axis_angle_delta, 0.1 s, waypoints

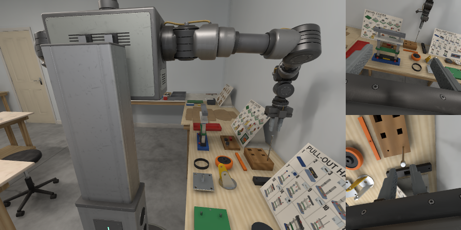R 270 -723 1009, 0 0 -100, -1 -100 0, 25. L 469 73 1182, 0 -99 -15, -100 0 0, 110. Base. Camera -530 -279 1353, 94 11 -33, 11 -99 -2

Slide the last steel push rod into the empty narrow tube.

right position: 0.0 0.1 -2.1; rotation: -0.84 0.54 -0.11 0.4
left position: 0.0 0.0 0.0; rotation: -0.06 1.00 -0.06 0.7
base: 0.0 0.0 0.0
